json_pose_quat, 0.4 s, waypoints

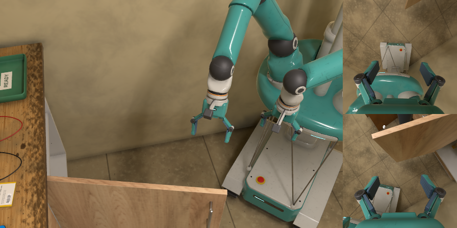R 588 -228 927, 42 14 -89, 24 -97 -4, 96. L 436 -55 912, 0 0 -100, 0 -100 0, 96. Camera 1264 44 1917, -54 -33 -77, -53 85 0
{"right": {"position": [0.588, -0.228, 0.927], "rotation": [0.049, -0.967, -0.112, -0.224], "gripper": 0.096}, "left": {"position": [0.436, -0.055, 0.912], "rotation": [0.000, 1.000, 0.000, 0.000], "gripper": 0.096}}

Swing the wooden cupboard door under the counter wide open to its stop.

{"done": true}
